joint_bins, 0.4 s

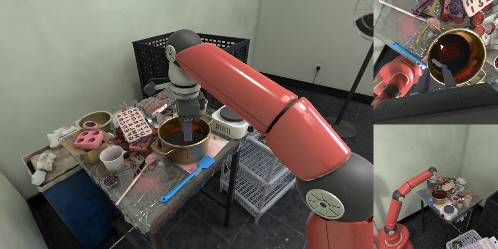R joints 13 15 7 59 -3 103 -58, 523 -63 116, 6 -2 -100, 79 -61 6, 30. Torso joints 132. Camera 218 248 445, 57 -59 -57, -74 -67 -5

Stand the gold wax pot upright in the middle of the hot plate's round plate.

126 118 129 146 126 120 132 70 128
